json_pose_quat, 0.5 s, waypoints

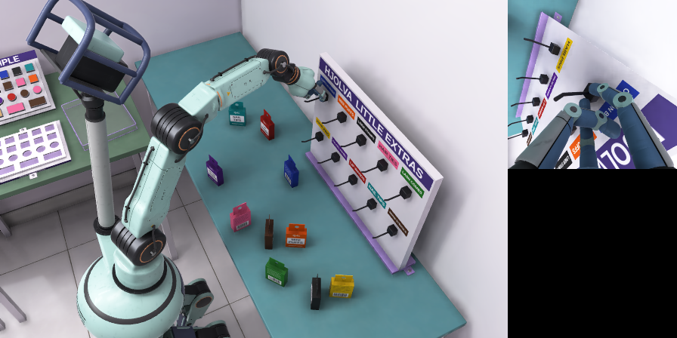R 636 167 1182, 68 1 -73, 73 0 68, 24, tips 0 28 103, 14 -6 148, -15 -6 148. Base. Camera -35 -839 2231, 26 59 -76, 91 -42 -2
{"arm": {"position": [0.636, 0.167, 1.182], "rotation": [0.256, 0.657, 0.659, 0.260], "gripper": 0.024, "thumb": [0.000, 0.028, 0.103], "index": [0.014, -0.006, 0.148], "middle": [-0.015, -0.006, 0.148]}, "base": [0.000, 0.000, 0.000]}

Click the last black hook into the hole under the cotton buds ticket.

{"arm": {"position": [0.649, 0.167, 1.175], "rotation": [0.256, 0.657, 0.659, 0.261], "gripper": 0.011, "thumb": [0.000, 0.028, 0.101], "index": [0.004, 0.004, 0.147], "middle": [-0.004, 0.003, 0.147]}}
